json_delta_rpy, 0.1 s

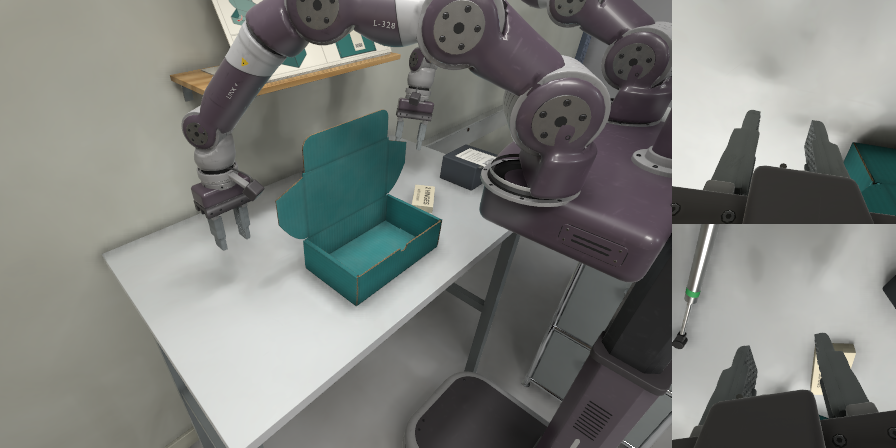R 526 -140 1006, -7 24 -97, -74 -67 -12, 51. L 473 464 1013, -1 0 -100, 1 -100 0, 40. Base. Camera -114 715 1466, 61 -54 -58, -67 -74 -2

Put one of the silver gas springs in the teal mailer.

{"right": {"position": {"x": 10.0, "y": 1.6, "z": -4.4}, "rotation": {"roll": 1.4, "pitch": 1.4, "yaw": -6.0}, "grip": 0.58}}
